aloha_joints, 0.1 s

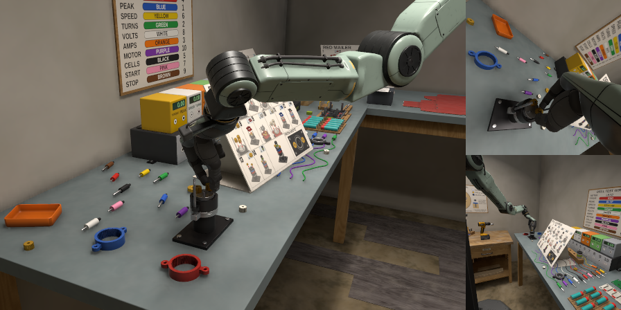R joints -81 46 47 -39 -98 72, 310 618 114, 0 -24 -97, 100 0 0, 3, tips 20 40 148, 22 71 150, 8 53 83, -13 50 74. Torso joints 719. Base. Camera -332 1034 443, 76 -56 -34, -59 -81 1
[-1.409, 0.808, 0.818, -0.683, -1.705, 1.263, 0.03, 0.020, 0.040, 0.148, 0.022, 0.071, 0.150, 0.008, 0.053, 0.083, -0.013, 0.050, 0.074, 0.719, 0.000, 0.000, 0.000]

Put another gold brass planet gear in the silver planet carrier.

[-1.410, 0.804, 0.815, -0.683, -1.698, 1.269, 0.00, 0.020, 0.043, 0.148, 0.022, 0.068, 0.149, 0.008, 0.053, 0.083, -0.013, 0.049, 0.074, 0.719, 0.000, 0.000, 0.000]
